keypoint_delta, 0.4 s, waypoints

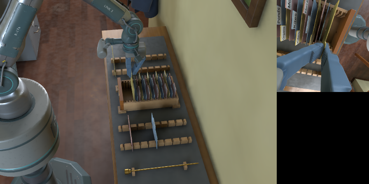R -27 914 973, -1 100 -3, -99 -1 -13, 1. Base. Camera 1041, 0 73 69, 100 -1 0

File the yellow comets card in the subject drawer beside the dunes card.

R500532494495501505504501506 B500500500
